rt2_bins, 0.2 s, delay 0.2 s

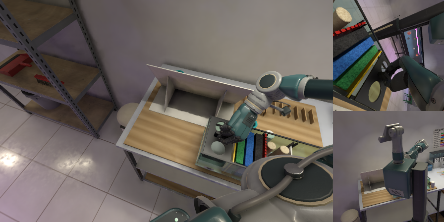R 262 -347 176, 38 33 -87, -69 72 -3, 7, tips 15 34 124, 23 56 125, 6 56 124, -10 43 56, -22 42 51. Base. Head -28 54. Camera 115 -40 711, 51 -27 -81, -47 -88 0

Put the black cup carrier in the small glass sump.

0 129 127 125 131 131 127 255 128 128 128 128 128 128 128 129 129 128 128 128 128 128 128 128 128 128 128 128
